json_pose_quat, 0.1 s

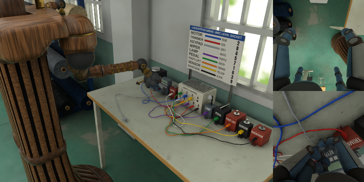R 782 -49 842, 51 -15 -85, 86 3 51, 0, tips 0 32 125, 14 -1 167, -1 -29 69, -14 -1 167. L 400 650 1162, 0 0 -100, 67 -74 0, 195, tips 0 110 179, 110 0 179, 0 -110 179, -110 0 179. Base. Camera -351 -1149 1640, 57 69 -45, 77 -64 -2
{"right": {"position": [0.782, -0.049, 0.842], "rotation": [0.241, 0.685, 0.675, 0.133], "gripper": 0.000, "thumb": [0.000, 0.032, 0.125], "index": [0.014, -0.001, 0.167], "middle": [-0.001, -0.029, 0.069], "ring": [-0.014, -0.001, 0.167]}, "left": {"position": [0.400, 0.650, 1.162], "rotation": [0.002, 0.933, 0.360, 0.000], "gripper": 0.195, "thumb": [0.000, 0.110, 0.179], "index": [0.110, 0.000, 0.179], "middle": [0.000, -0.110, 0.179], "ring": [-0.110, 0.000, 0.179]}, "base": [0.000, 0.000, 0.000]}

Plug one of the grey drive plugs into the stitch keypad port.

{"right": {"position": [0.773, -0.049, 0.842], "thumb": [0.000, 0.033, 0.124], "index": [-0.001, 0.000, 0.157], "middle": [0.001, -0.026, 0.059], "ring": [0.001, 0.000, 0.157]}}
